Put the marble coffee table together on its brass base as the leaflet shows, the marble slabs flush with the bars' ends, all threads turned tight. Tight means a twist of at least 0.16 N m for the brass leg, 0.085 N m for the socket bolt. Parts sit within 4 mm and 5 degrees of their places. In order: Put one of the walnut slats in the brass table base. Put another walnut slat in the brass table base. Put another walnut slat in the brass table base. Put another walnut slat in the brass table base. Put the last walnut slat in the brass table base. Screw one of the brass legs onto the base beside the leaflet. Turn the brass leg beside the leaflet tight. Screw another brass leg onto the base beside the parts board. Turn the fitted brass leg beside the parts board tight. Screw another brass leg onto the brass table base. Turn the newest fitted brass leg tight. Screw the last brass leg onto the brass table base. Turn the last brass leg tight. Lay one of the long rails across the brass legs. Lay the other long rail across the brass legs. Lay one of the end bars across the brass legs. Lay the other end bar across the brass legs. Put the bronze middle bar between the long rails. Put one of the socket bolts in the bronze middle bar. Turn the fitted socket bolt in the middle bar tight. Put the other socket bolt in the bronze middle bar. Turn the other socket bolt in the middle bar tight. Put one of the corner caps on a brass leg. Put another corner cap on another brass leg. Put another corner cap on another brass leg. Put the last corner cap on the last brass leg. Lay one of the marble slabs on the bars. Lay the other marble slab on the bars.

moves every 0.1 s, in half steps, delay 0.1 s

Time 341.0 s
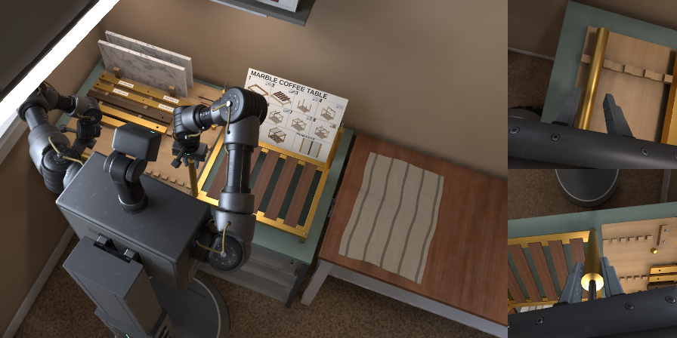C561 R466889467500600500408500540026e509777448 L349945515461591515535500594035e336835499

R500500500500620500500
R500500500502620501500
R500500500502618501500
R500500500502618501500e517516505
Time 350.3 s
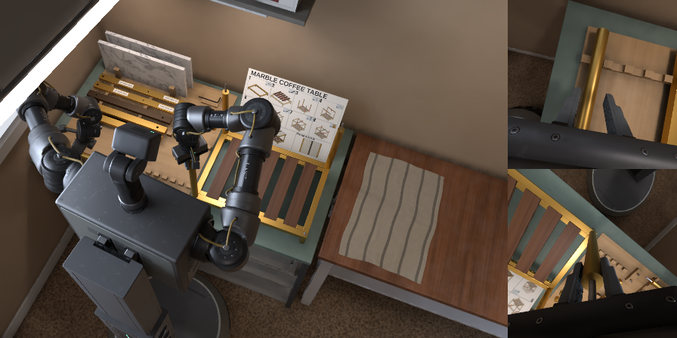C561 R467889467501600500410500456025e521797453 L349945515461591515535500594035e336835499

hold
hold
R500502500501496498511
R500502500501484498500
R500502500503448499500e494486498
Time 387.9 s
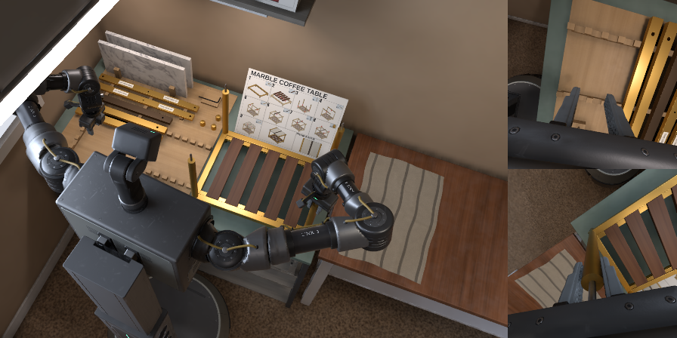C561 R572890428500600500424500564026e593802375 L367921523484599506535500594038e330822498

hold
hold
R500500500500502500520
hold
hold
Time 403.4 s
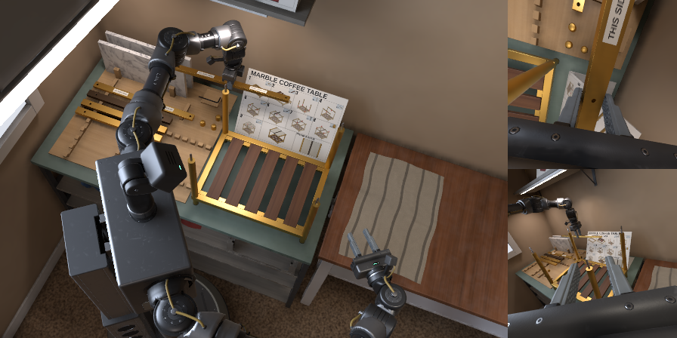C561 R594845389472514595596501529039e559814284 L504899568499600510528491595032e454812535

L579436447511498497500e556440482
L579438441511500497500e555440477
L580438437512502495500e558446474
L578440436512502495500e558446470
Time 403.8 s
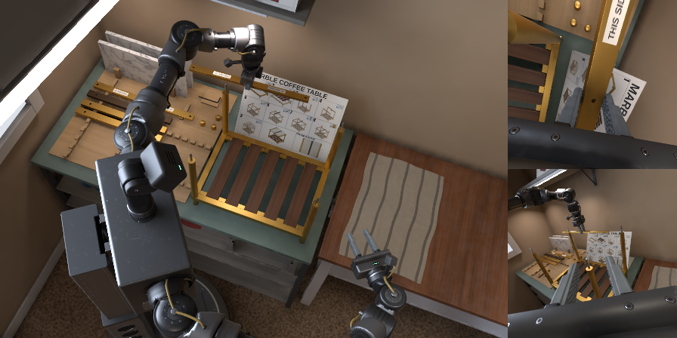C561 R594845389472514595596501529039e559814284 L518888558500599517527484595032e463803532

L581442435512504495500e559454466
L578442436510506495500e560454462
L578438438509510492500e557450459
L573432439509510492500e546450460
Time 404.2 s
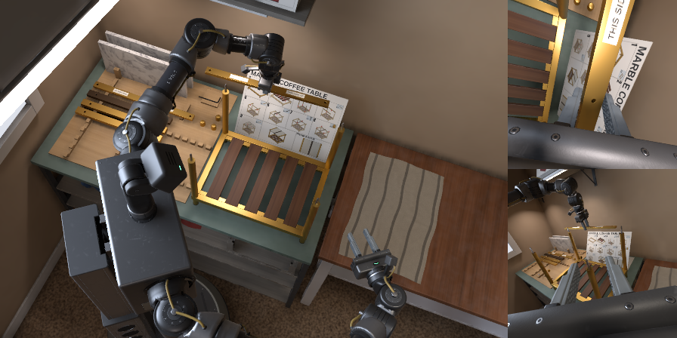C561 R594845389472514595596501529039e559814284 L537876544504597525528475592032e477791523

L564430434507510492500e538458464
L543436421502508492500e525450466
L517456419e512456474
L501492437e507478485
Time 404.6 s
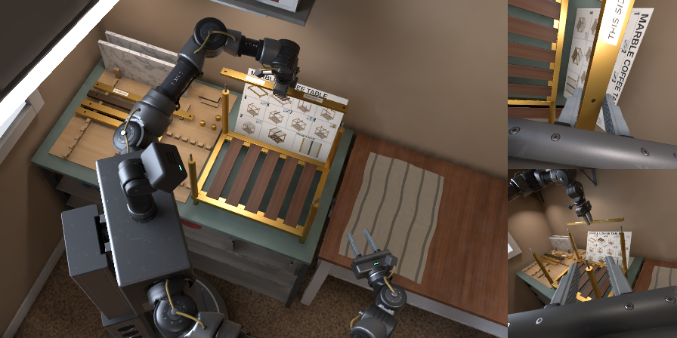C561 R594845389471514595596501529039e559814284 L548865532510595528532470590032e482784518

L492524464e507504498
L493526489
hold
hold
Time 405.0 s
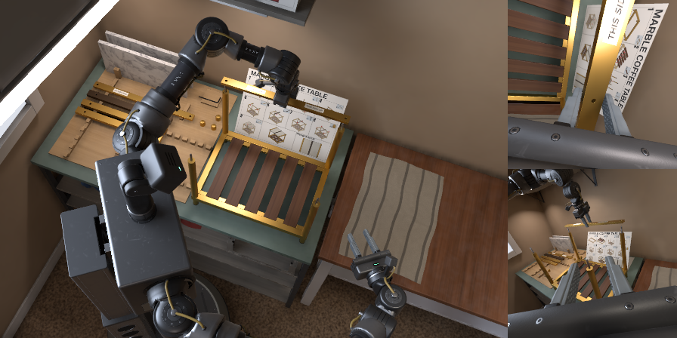C561 R594845389472514595596501529039e559814284 L547866523511595528533470590032e484782516

R499498497
hold
hold
L499496497
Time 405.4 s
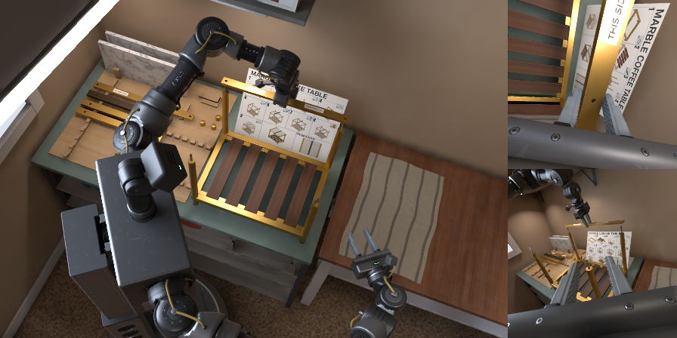C561 R594845389472514595596501529039e559814284 L547866523511595528533470590032e484782516

L499496497
hold
hold
hold
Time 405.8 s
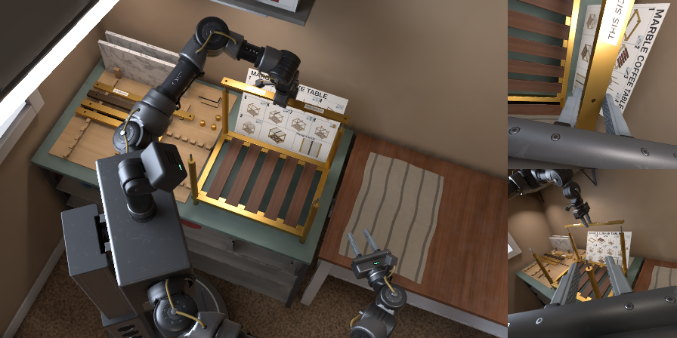C561 R594845389472514595596501529039e559814284 L547866523511595528533470590032e484782516

L497502497501500503500
L496510499499498504500
L498514499499498504500
L500514500
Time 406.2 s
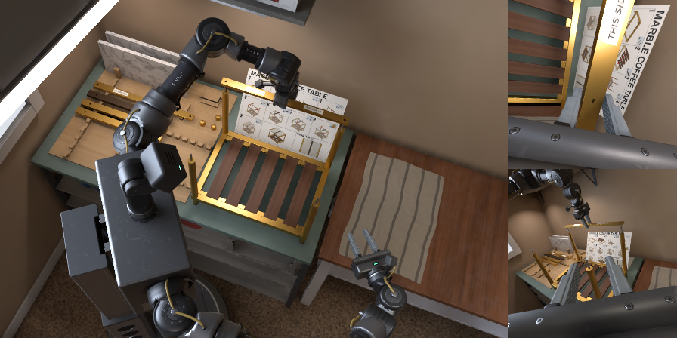C561 R594845389472514595596501529039e559814284 L547868523509596528532471590032e485784516

L499520497
L497526497
L496534499
L498542499
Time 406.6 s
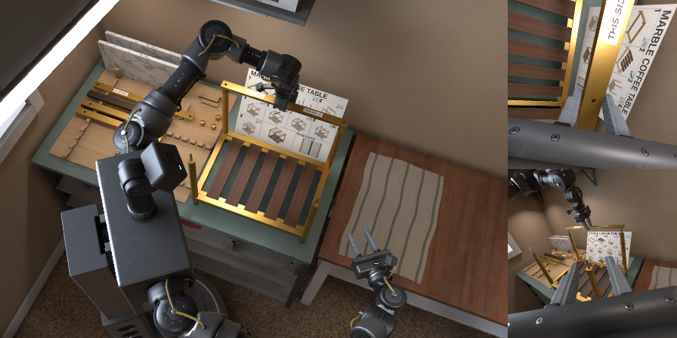C561 R594845389472514595596501529039e559814284 L547873523509596528533471590032e486787516

L499536497
L501520498
L499506497
hold
